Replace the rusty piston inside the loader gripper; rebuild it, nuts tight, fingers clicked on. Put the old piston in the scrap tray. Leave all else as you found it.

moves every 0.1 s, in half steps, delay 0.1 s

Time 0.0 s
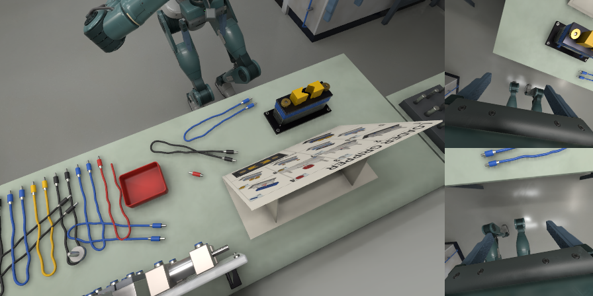C566 R482627397499600500415499447110e415604384 L583613409500600500416500446110e588589476

hold
B503501499
B512502496
B524505493
B537507489
B547509486
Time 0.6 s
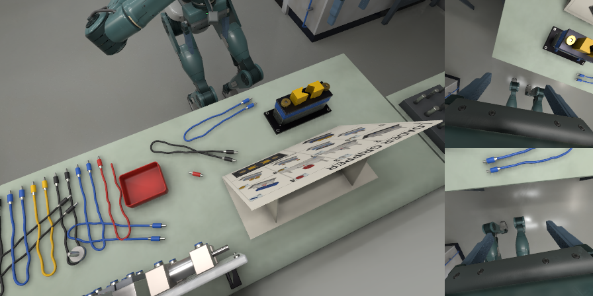C566 R485627393499600500415500448110e417604381 L586612402500600500415500447110e591589471

B556510483
B561512482
B566512480
B566512480
B565512480
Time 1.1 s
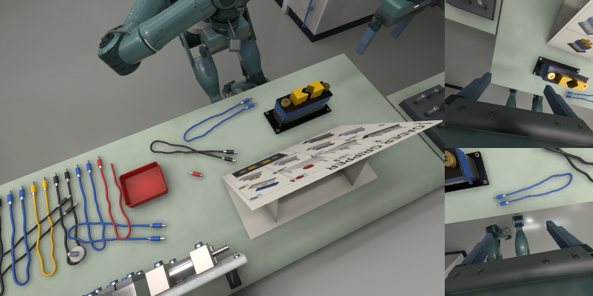C566 R499627369499600500412499453110e430604362 L601613372500600500412500453110e609589442

B562512481
B556511483
B547509486
B536507489
B525504492
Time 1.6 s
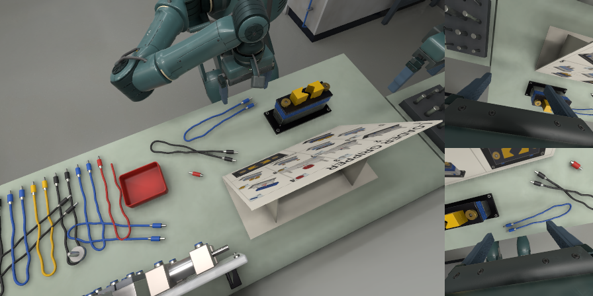C566 R510627345499600501409499459110e442604342 L613613342500600500409500458110e625589410

B513502496
hold
hold
hold
hold
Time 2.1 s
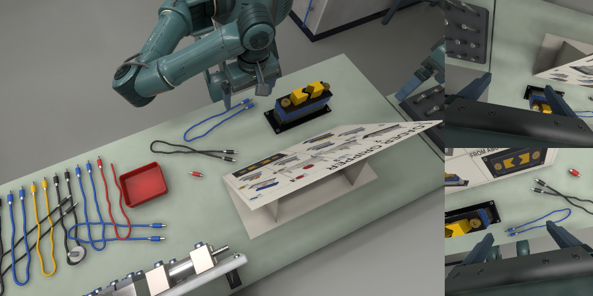C566 R512627341499600501408499460110e444604337 L614613337500600500409500459110e629589403

hold
hold
R497502496500516498460e489490504 L485504507500514500460e506496507
R494504493500530498460e479478508 L468510513500530500460e508492511
R492504493500538498460e476468511 L459512517500538500460e510486516
R492502493500540500460e476462513 L457512517500540500460e507478515
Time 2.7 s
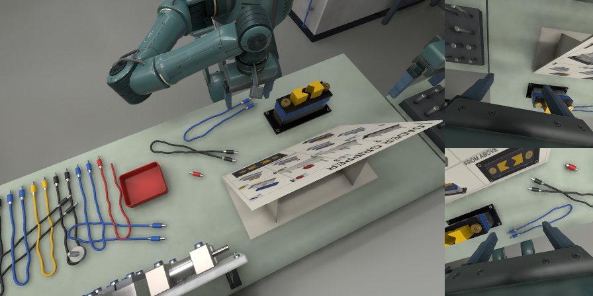C566 R511627340500600500404500473090e442602338 L610614339500600500404500472096e630589404

R492502493500540500460e478460513 L457510519500540500460e505474515
R492502493500540500468e479464515 L455512520500540500463e503472514
R492504493500538500500e484478512 L457512519500540500500e501472512
R492504491500540500500 L459512519500540500500e500480508
R492504491500540500500 L457512517500540502500e498492502
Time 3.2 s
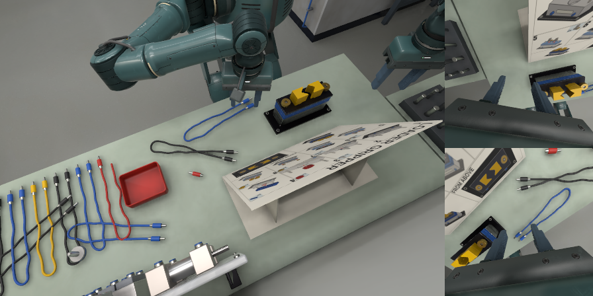C566 R509628338500600500400500508045e437593341 L599617344501600499400501508051e631582408

R492504491500540500500 L457514517502540502500
R492504491500538500500 L457512517500540500500
R492504491500538500500 L457510519500540500500
R492504493500540500500 L457512519500540500500
R492504493500540500500 L457514517502540500500
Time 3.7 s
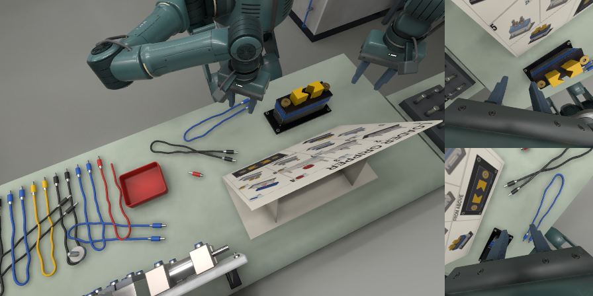C566 R507629336500600500410500543045e435593342 L587620348500600500410500543045e630582407

R492504491500540498500 L457512517500540500500
R492504491500538498500 L457510517500540502500
R492504493500538500500 L457512519500540502500
R492504493500540500500 L457514517500538500500e489502488
R492502491500540500500 L457512517500538500500e487500486
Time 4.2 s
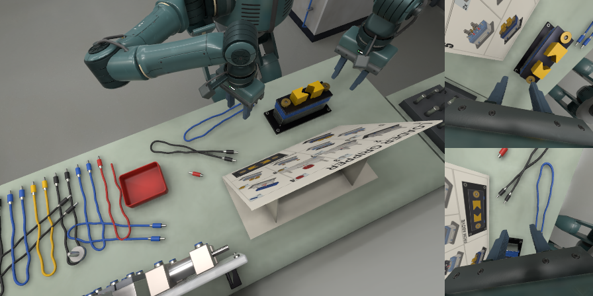C566 R505630334500600500430500572045e433594343 L576623353500600500431500572045e628584404

R492502491502540500500 L457512519500540500500e487502486
R492504493502538500500 L459512519500540500500
R492504493500534500500 L464510516500534500500
R495502495500522500500 L477506509500522500500
L491504504
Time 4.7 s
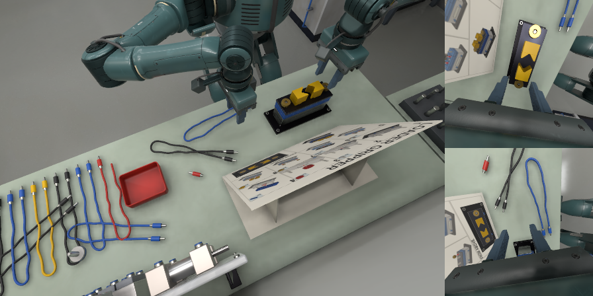C566 R503631332500600500458500591045e431594344 L566626357500600499458501591045e625585401

hold
hold
hold
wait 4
L498516502
L497532505500498500500
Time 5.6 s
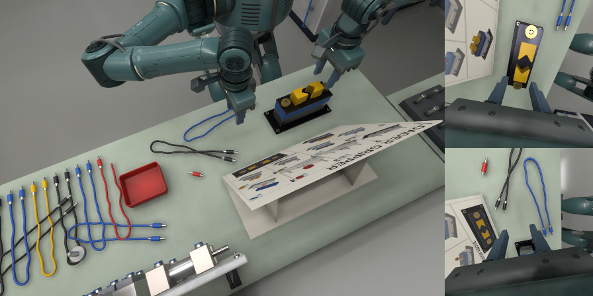C566 R503631332500600500459500591045e431594344 L565627357500600499459501591045e625585400

L497546505
L498548502
L500544502
L500538500
L500524500
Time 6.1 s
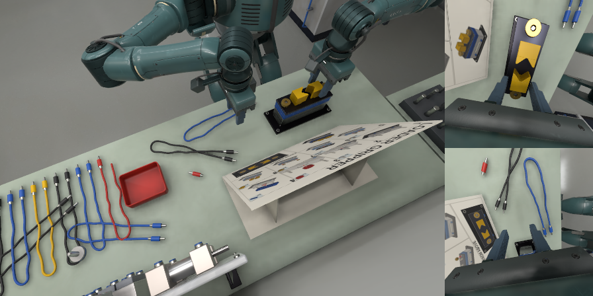C566 R503631332500600500459500591045e431594344 L565638358500600500459500591045e626591400

hold
hold
L500500500500500500460
L500500500500500500460
L500500500500500500461
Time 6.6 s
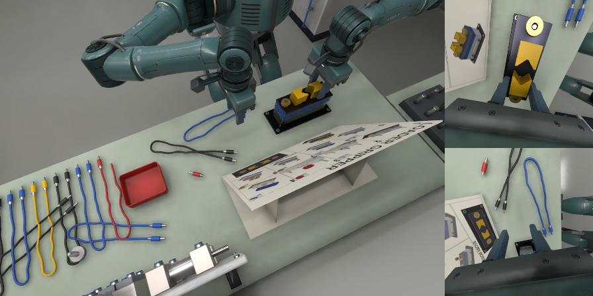C566 R503631332500600500459500591045e431594344 L565640358500600500459500591035e626592400

hold
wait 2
L500486500
L500472500e498482502
L500456500500500500500e496474503
R505500503 L504452501e497472505
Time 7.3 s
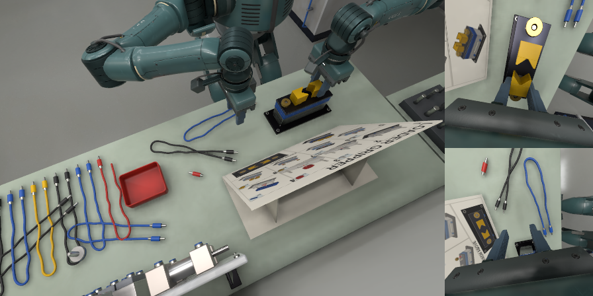C566 R503631332500600500459500591045e431594344 L565637358500600500459500591031e626591400

R527498513 L525458503
R556494523e546484478 L553470507
R583490534e571474471 L576496513
R596490539 L585522515
R605490541 L587542514
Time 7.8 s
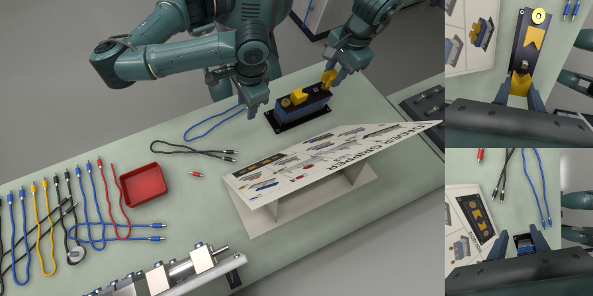C566 R513630336500600500459500591045e440591340 L574629360500600500459500591031e631587406

R607490543 L584552513
R606488545 L576560511
R601488544 L566562511
R589490536 L551554508
R569494528 L534540507500500500500
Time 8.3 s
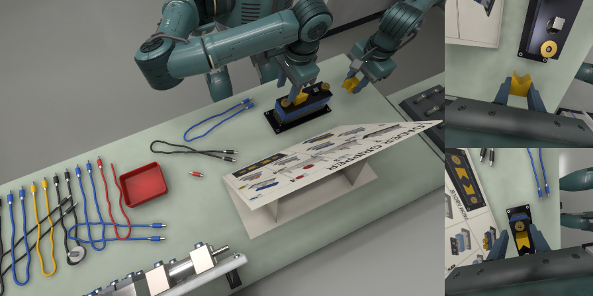C566 R540627348499600500459500591045e467586336 L595643363500600500459500591031e642597420

R540496516 L517522503
hold
hold
hold
hold
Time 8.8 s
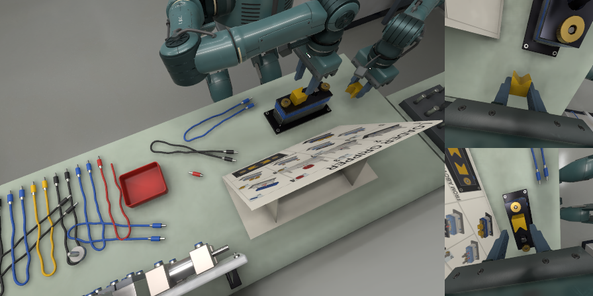C566 R550626351500600500459500591045e477584336 L599648364500600500459500591031e644600423

hold
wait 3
R498518500e496502499 L500526502e501504504
R496536499 L500550502
R496548499 L500564500
R496550499 L500562500
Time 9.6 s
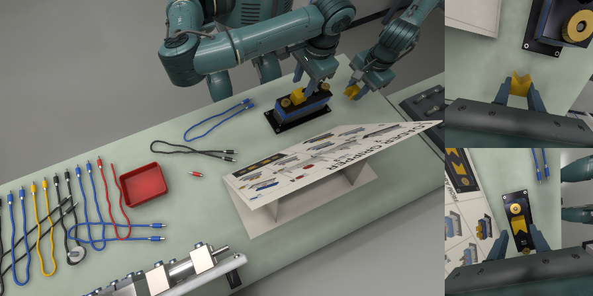C566 R549630351500600500459500591045e476585336 L599653364500600500459500591031e645601423

R498548500 L500546500
R500542500 L500528500
R500526500
hold
hold
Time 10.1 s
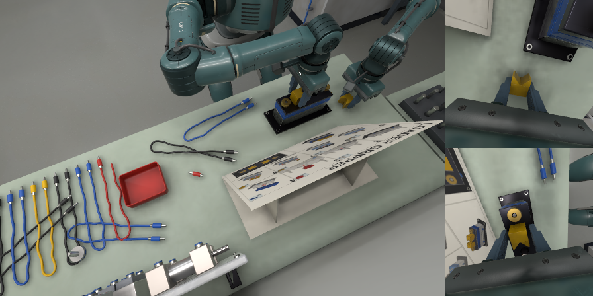C566 R549641351500600500459500591045e476591335 L599663364500600500459500591031e645606423

R500498500500500500460
R500498500500500500460
R500500500500500500460
hold
hold
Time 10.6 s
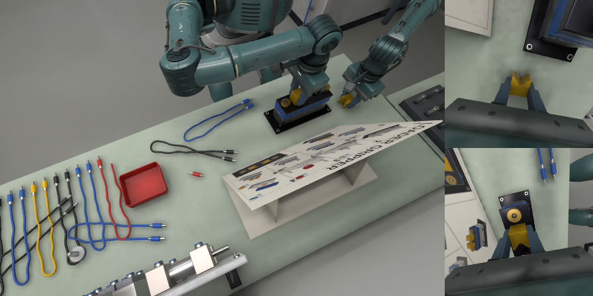C566 R549641351500600500459500591032e476591335 L599663364500600500459500591031e645606423

hold
hold
hold
L500504500500500500514
hold
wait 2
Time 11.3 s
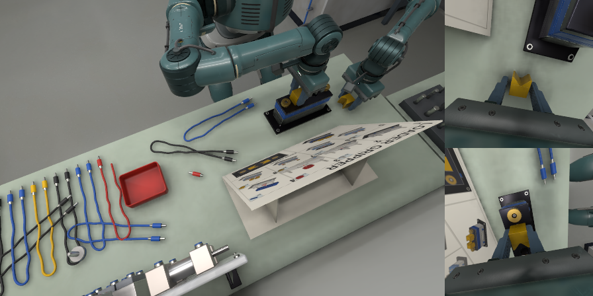C566 R549641351500600500459500591031e476591335 L600664364500600500459500591045e645606423

R500492500 L500490500
R500474500 L500474500
R486460491500496500500 L500456500
R460456476500488500500 L500442502
R434472459500478500500 L492436500500506500490
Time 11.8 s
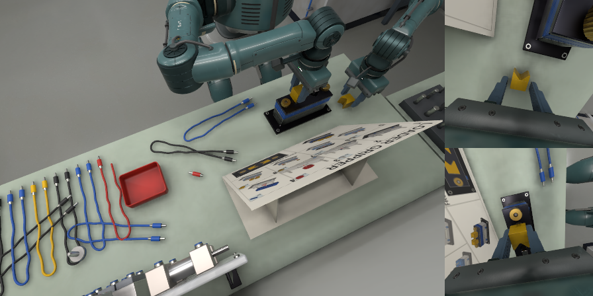C566 R547635350500600500457500590031e475589335 L600657364500600500459500591045e645604423

R415494446500472500500 L477428497500516500500e491462486
R406514442500470500500 L460434496502526500500
R406520440498470500500e402524512 L448448497502532500500
R408522442498470500500e408520519 L444464497500536500500
R406526442500470502500e411520525 L442470496500538500500
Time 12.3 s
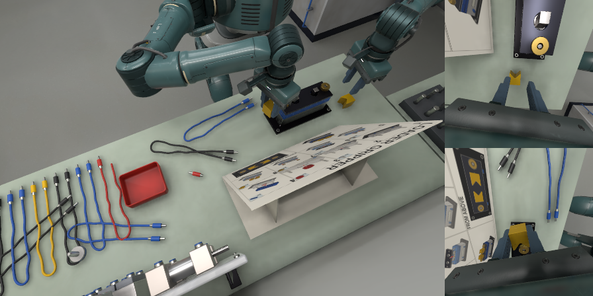C566 R525636336501600500436501577031e452592336 L591641363500600500477500597035e642596418

R406526442500470502500 L440472496500538500500
R406526442498470500500 L440474494500538500500
R408526442498470500500 L446480497500536500500
R408528442498470500500 L452488496500532502500
R408526442500470502500 L467496497500522502500
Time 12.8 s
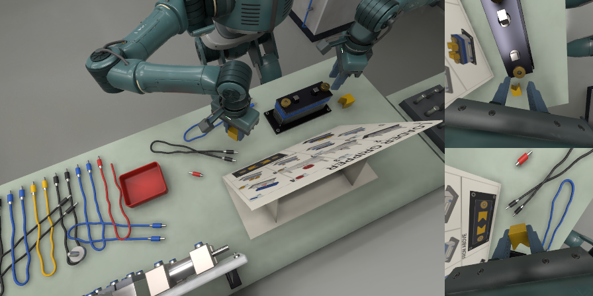C566 R500643321501600500418500557031e431598344 L576635362500600500511500599035e634592409

R408526442500470502500
R420524449498472500500
R436520460498478500500
R460512476498486500500 L500500500
R481504490
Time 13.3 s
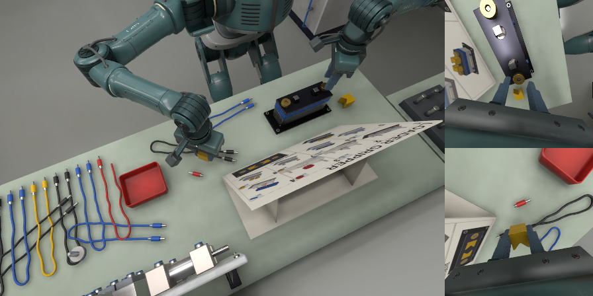C566 R480649309500600500407500537031e419602352 L573635362500600500517500598035e632592406

R495500497
hold
hold
R502524500 L500520500
R502550500e500508500 L500536500
R502566500e500508502 L500532500
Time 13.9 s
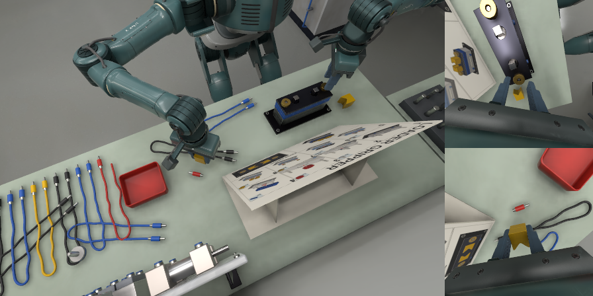C566 R479650308500600499406500535031e418603353 L573636362499600500517500598035e632593406

R500562498500500500500 L500516500
R500546500
R500528500 L500502500
hold
hold
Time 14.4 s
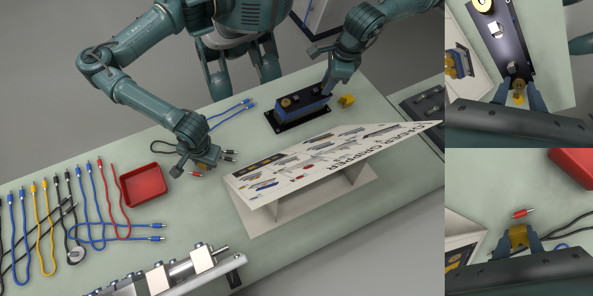C566 R479664308500600500406500535031e418605353 L573641362500600500517500599035e632595406

hold
L500500500500500498465
hold
L500500500500500500500
hold
hold
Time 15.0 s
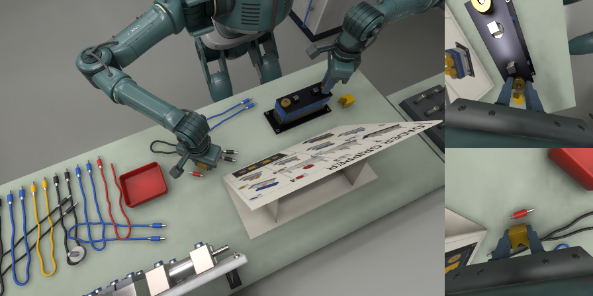C566 R479664308500600500406500535031e418605353 L573641362500600500517500599025e632595406

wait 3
R500506500500500500514
hold
hold
R500500500
R500488500 L500500500500476500500
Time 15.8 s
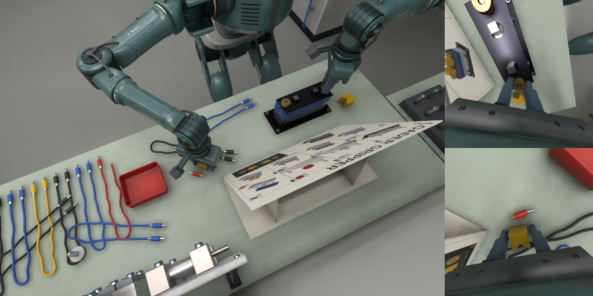C566 R479665308500600500406500535045e418606353 L573641362500600500517500599025e632595406

R500472500 L500500500500432500500e500490502
R500456500 L500500500500398500500
R498444500 L500500500500386500500
R503436505500506500490 L500500500500386500500e498486502
R513434514500518500500 L500500500500386500500
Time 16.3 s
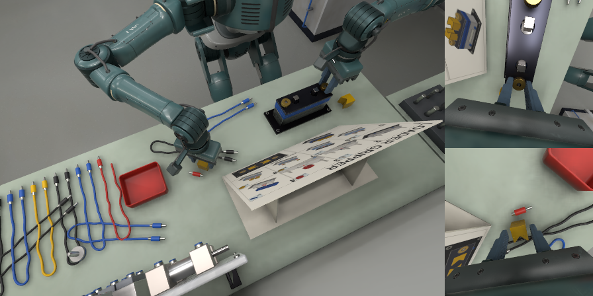C566 R479656308500600500406500535045e418604353 L573640362500600500458500591025e632593406

R523446522502528500500 L500500500500386500500
R530466526502534500500 L500500500500386500500e498486502
R532480528502538500500 L500500500500386500500
R533484530500540500500 L500500500500386500500
R531486530500540500500 L502500500500386500500e498486502
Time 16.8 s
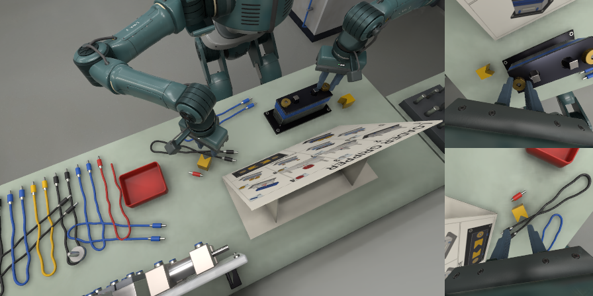C566 R485644313500600500418500557035e420601351 L573640362500600500401500511025e632590407

R531486530502540500500 L502500500500386500500
R533484530502540500500 L502500500500384500500
R532484528500540500500 L502500500500384500500e499484504
R532486528500540500500 L502500500500386500500
R533486530502540500500 L502500500500386500500e497480505
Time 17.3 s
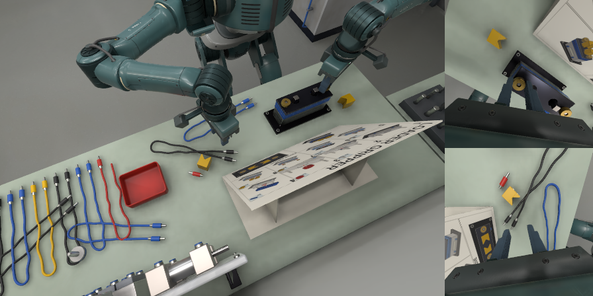C566 R493640321500600500444500583035e424599348 L573640362500600500439500421025e632586407

R533486530502540500500e522486487 L502500500500384500500
R531484528500540500500e518482490 L502500500500386500500
R533484530500540500500 L502500500500410500500
R533486530500540500500 L502500500500454500500
R533486530502540500500
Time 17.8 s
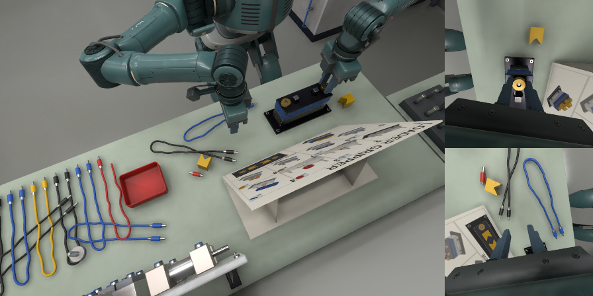C566 R501636328500600500476500597035e429595345 L573640362500600500530500405025e631582408

R531484528502540500500
R531484528500538500500
R531486528500538500500
R525490521500530500500 L502500500500500500514
R512494510 L502500500500500500505
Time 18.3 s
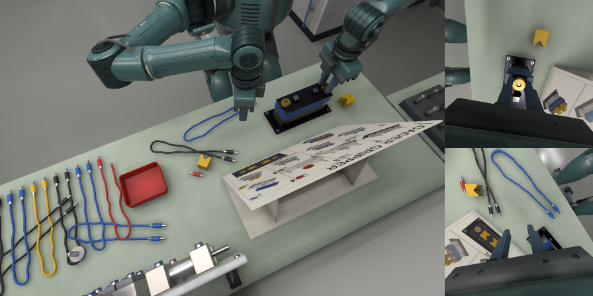C566 R510632337500600500515500599035e437592342 L573640362500600500536500407025e631581408

hold
hold
hold
hold
L500500502500526500500
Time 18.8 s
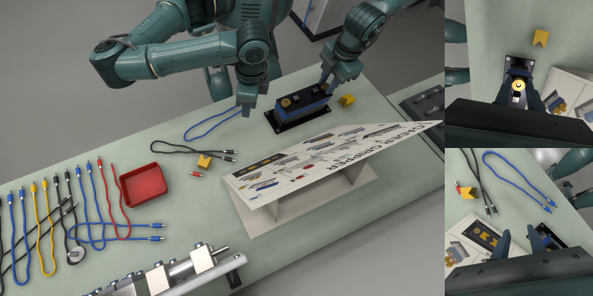C566 R511632337500600500518500598035e437591341 L573640362500600500536500407030e631582409

L500500500500570500500
L500500500500604500500e501512496
L500502500500616500500
L500500500500618500500
L500500500500616500500
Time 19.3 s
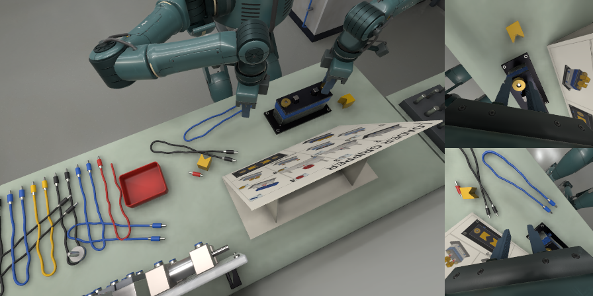C566 R511632337500600500518500598035e437591341 L573640362500600500464500407030e632584408

L500500500500616500500e502512498
L498500500500618500500
L500500500500618500500
R500500500 L500500500500616500500
L500500500500616500500e502512498
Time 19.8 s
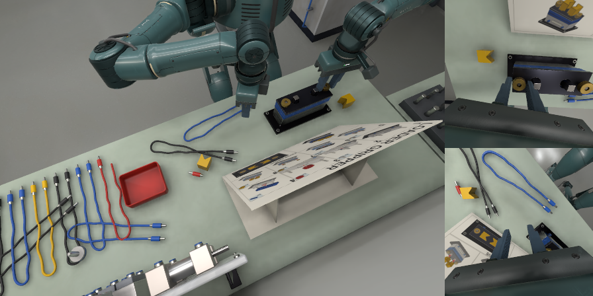C566 R511632337500600500518500598035e437591341 L573640362500600500401500485030e632589407

L500500500500616500500
L500500500500618500500
L500502500500616500500e500508498
L500500500500616500500
L500500500500618500500
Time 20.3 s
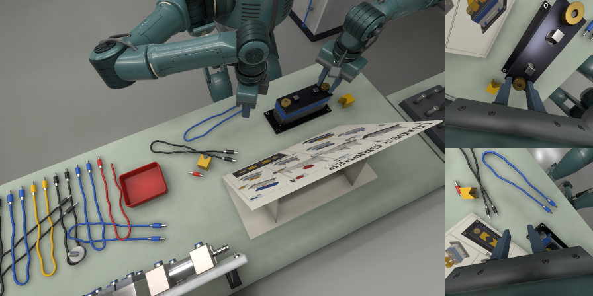C566 R511632337500600500518500598035e437591341 L573640362500600500437500577030e632592406

L500500500500618500500
L500500500500618500500e500508498
L500500500500616500500
L500500500500618500500
L500500500500616500500
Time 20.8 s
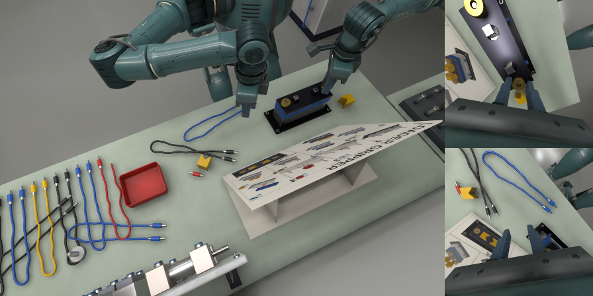C566 R511632337500600500518500598035e437592341 L573640362500600500536500593030e632595406

L500500500498616500500e497506496
L500500500500616500500
L500500500500618500500
L500502500500616500500
L500500500500618500500e502506502
